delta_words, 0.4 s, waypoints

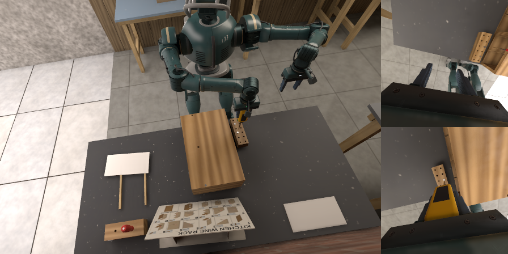R 191 842 521, 0 100 -1, -99 0 -11, 42. L 419 791 633, -2 100 -2, -99 -2 -14, 58. Base. Camera 1105, -7 87 48, 100 8 0

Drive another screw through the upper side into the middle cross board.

R near 2 tipaway 0 close 10 L down 1 near 2 tipaway 0 B493499500
